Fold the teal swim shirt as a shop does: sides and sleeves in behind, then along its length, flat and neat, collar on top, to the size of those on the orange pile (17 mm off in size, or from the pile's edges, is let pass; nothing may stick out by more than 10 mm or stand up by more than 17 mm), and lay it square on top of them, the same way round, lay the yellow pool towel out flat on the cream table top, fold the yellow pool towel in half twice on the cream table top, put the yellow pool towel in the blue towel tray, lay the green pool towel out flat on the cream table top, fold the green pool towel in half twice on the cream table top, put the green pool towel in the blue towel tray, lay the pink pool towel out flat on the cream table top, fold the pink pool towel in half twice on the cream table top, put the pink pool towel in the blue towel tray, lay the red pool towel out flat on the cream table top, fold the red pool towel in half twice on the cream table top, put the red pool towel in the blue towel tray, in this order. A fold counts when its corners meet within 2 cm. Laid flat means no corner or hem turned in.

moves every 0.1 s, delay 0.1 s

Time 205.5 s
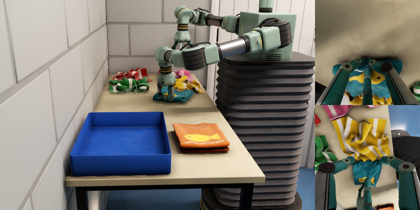C518 R532578711501600500570499429070t500457647i537522646m463522646e563526773 L510621646508598517401510488002t500504647i506493648m489494645e535555573

L498489489507496498500t500473481i468523470m528516479
L499489487508496498500t500478486i474519479m522513486
L500489485508495498500t500482489i478517483m518510489
L502490484509495498500
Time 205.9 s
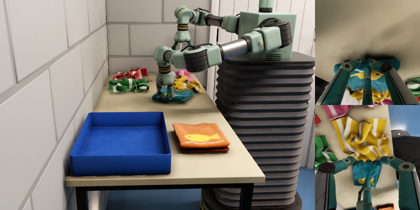C518 R532578710501600500570499429070t500457647i537522646m463522646e563526773 L509618644509597524402513485003t500504647i506493648m488494645e537555567

L502491482508494498500
L503492480508493498500
L503493479508493498500
L503494478508492498500
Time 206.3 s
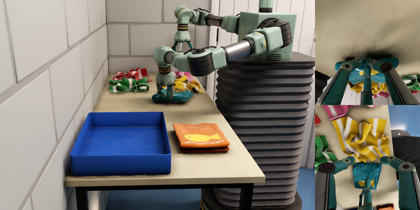C518 R532578710501600500570499429070t500457647i537522646m463522646e563526773 L509616639509594533403517480003t500505648i507493648m488493645e540557559

L503494478507492498500
L504495479506492498500
L503496479505493499500
L503497480505493499500
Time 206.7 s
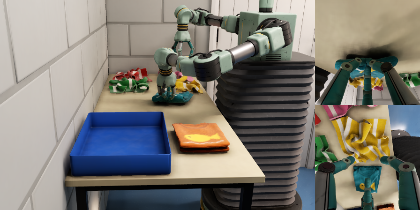C518 R532578710501600500570499429070t500457647i537522646m463522646e563526773 L510614632508591541406521473003t500505648i507493648m488493645e545560550

L503498483504494499500
L503498486503495499500
hold
L502499495
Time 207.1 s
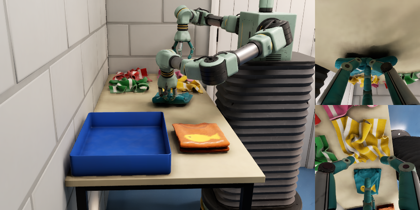C518 R532578710501600500570499429070t500457647i537522646m463522646e563526773 L510614627506589546408523468003t500505648i507493648m488493645e549561543

hold
hold
hold
L502498498500499500500
L504498496500498500500
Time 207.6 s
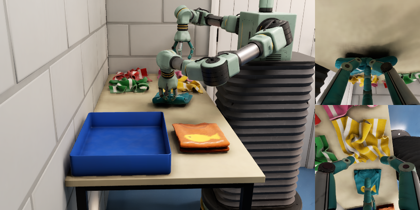C518 R532578710501600500570499429070t500457647i537522646m463522646e563526773 L511614626506588546409524467003t500505648i507493648m488493645e550562542

L505498494500496500500
L507498493500496500500
L508497492500495500500
L508497491500494500500
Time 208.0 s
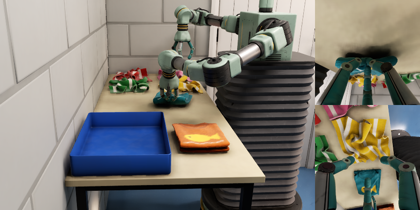C518 R532578710501600500570499429070t500457647i537522646m463522646e563526773 L512613624504588546410524464003t500505648i507493648m488493645e551562541

L509497490500494500500
L510497489500494500500
L511496488500494500500
L511496487500494500500
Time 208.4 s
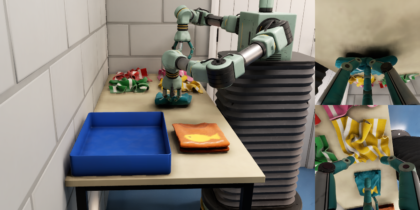C518 R532578710501600500570499429070t500457647i537522646m463522646e563526773 L514613621501589547413523458003t500505648i507493648m488493645e554562537

L511496486500493500500
L512496485500493500500
L512496484500494500500
L512496484500494500500
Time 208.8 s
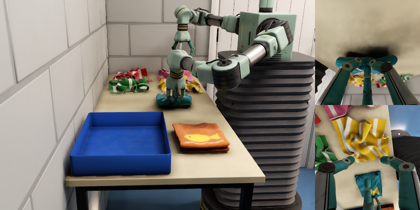C518 R532578710501600500570499429070t500457647i537522646m463522646e563526773 L518612617498589546416523451003t500505648i507493648m488493645e558562532

L512495483500495500500i477516483
L513495483500495500500
L513495482500496500500
L514495482500496500500
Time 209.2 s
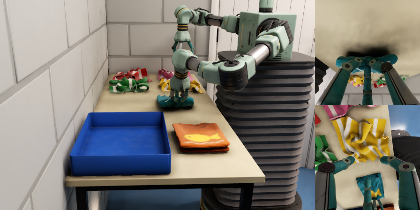C518 R532578710501600500570499429070t500457647i537522646m463522646e563526773 L521611612495589546419523447003t500505648i507493648m488493645e563561527

L514494482500497500500
L515494481500497500500
L515494481499497500500
L515494480499497500500
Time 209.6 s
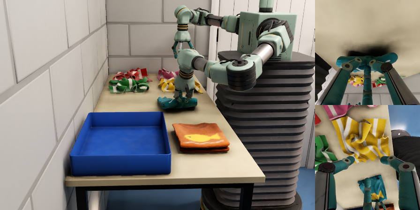C518 R532578710501600500570499429070t500457647i537522646m463522646e563526773 L525609606493589546421523444003t500505648i507493648m488493645e569560522

L514494480499497500500
L514493480499498500500
L512493480499498499500
L511493479
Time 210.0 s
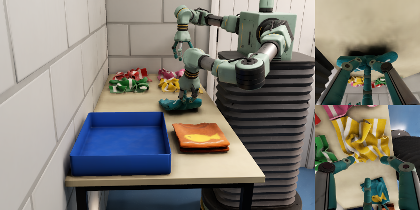C518 R532578710501600500570499429070t500457647i537522646m463522646e563526773 L529608599492589545423522441003t500505648i507493648m488493645e575558517

L508494479498499499500
L507494479
L505494480
L503494480499500500500
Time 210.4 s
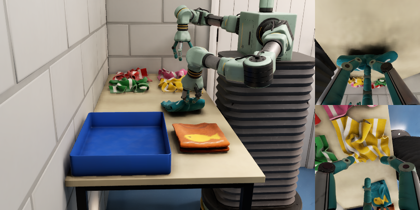C518 R532578710501600500570499429070t500457647i537522646m463522646e563526773 L532606593492590543423522440003t500505648i507493648m488493645e580555513

L503494481499501500500
L502494481499502500500
L502494481499502500500
L503495482499502500500
